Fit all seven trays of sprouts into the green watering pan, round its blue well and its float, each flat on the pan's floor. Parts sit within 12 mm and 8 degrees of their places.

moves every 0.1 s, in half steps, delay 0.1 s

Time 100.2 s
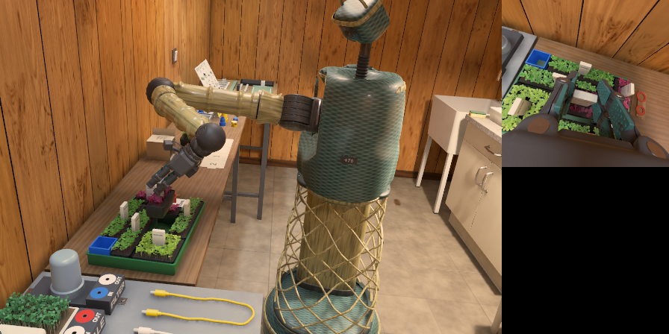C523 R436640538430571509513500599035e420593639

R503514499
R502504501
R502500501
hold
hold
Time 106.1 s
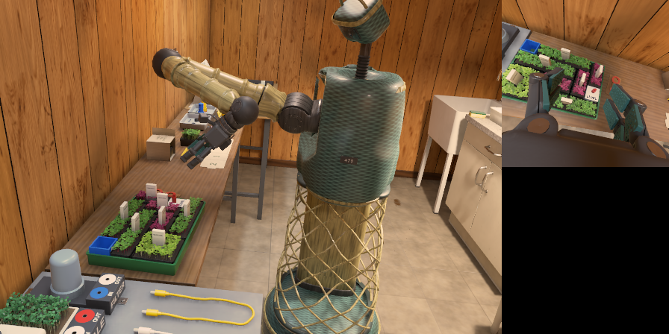C523 R459623556430571509513500599080e426567645

hold
hold
hold
hold
hold
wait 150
done
